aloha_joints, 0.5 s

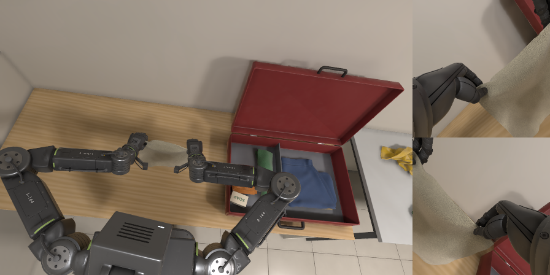R joints 101 46 -107 133 33 -71 91, 497 -93 1088, 30 5 -95, 94 17 31, 0, tips 13 32 105, 19 43 106, 3 41 106, -11 38 103, -23 40 92. L joints 101 49 -106 133 33 -70 89, 498 104 1087, 30 -5 -95, -94 17 -31, 0, tips 15 -39 101, 13 -51 105, 3 -48 105, -11 -44 102, -23 -45 92. Torso joints 787. Base. Camera 112 -88 1965, 45 -7 -89, 7 -99 12
[1.761, 0.850, -1.858, 2.321, 0.578, -1.222, 1.562, 0.00, 0.015, -0.039, 0.101, 0.013, -0.051, 0.105, 0.003, -0.048, 0.105, -0.011, -0.044, 0.102, -0.023, -0.045, 0.092, 1.767, 0.809, -1.859, 2.314, 0.585, -1.243, 1.587, 0.00, 0.013, 0.032, 0.105, 0.019, 0.043, 0.106, 0.003, 0.041, 0.106, -0.011, 0.038, 0.103, -0.023, 0.040, 0.092, 0.787, 0.000, 0.000, 0.000]

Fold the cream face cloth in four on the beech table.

[1.746, 0.858, -1.864, 2.367, 0.613, -1.253, 1.570, 0.00, 0.017, -0.060, 0.089, 0.016, -0.032, 0.098, 0.004, -0.040, 0.101, -0.011, -0.044, 0.102, -0.023, -0.045, 0.092, 1.774, 0.814, -1.851, 2.360, 0.651, -1.280, 1.585, 0.00, 0.018, 0.067, 0.086, 0.015, 0.022, 0.095, 0.004, 0.031, 0.100, -0.011, 0.038, 0.103, -0.023, 0.040, 0.092, 0.787, 0.000, 0.000, 0.000]
